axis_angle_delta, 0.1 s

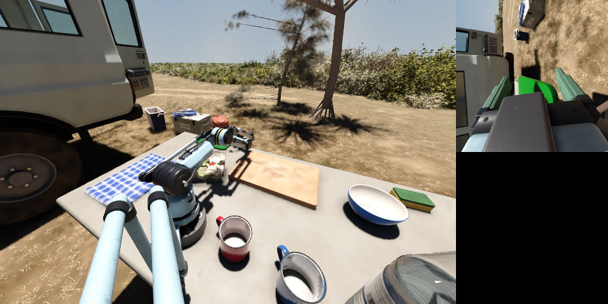R 395 555 30, -19 92 -34, 42 -23 -88, 94. Camera 31 -356 489, 30 80 -52, 94 -35 0

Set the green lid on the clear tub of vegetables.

position: -0.4 0.0 0.3; rotation: -0.16 0.60 -0.79 2.0
